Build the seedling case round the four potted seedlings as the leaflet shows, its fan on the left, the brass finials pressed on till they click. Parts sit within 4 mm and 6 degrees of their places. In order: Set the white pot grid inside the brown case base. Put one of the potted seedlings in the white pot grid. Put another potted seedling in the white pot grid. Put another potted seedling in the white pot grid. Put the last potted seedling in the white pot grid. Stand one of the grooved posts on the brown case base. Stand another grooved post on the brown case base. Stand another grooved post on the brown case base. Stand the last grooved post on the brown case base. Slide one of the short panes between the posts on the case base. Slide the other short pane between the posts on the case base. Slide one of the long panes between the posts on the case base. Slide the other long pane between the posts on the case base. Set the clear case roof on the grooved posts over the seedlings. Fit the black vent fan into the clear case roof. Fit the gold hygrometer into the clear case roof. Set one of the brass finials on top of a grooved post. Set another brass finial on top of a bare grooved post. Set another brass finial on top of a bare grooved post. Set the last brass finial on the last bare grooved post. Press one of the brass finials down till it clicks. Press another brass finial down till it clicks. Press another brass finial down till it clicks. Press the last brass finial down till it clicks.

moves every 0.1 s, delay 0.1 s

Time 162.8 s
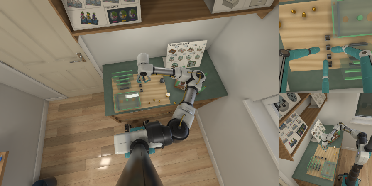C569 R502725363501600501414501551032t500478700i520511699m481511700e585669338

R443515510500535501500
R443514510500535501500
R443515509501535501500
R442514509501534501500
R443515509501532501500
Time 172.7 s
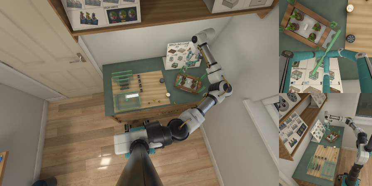C570 R607712399496600495406498535003t500492695i505505694m495506695e620658312

R498501498
R498501498500500501500
hold
hold
hold
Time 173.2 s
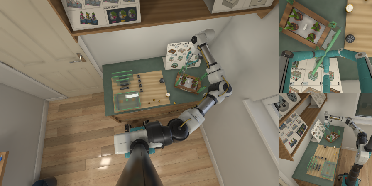C570 R606713399495600495406497535003t500492695i505505694m495506695e620658312

hold
R500499498
R501500498
R501501498
R500503499
R499503500
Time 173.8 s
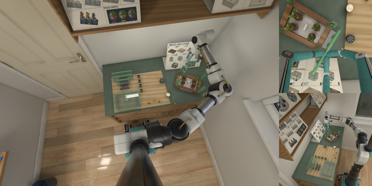C570 R607713399495600495406497535003t500492695i505505694m495506695e620658312

R499503500
R499504500
R499505499
R499506499
R499505498
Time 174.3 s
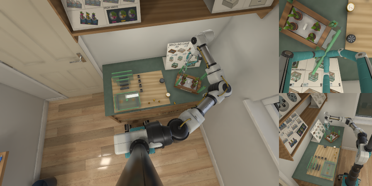C570 R607716399495600495406497535003t500492695i505506694m495506695e620659312

R499503498
hold
hold
hold
hold
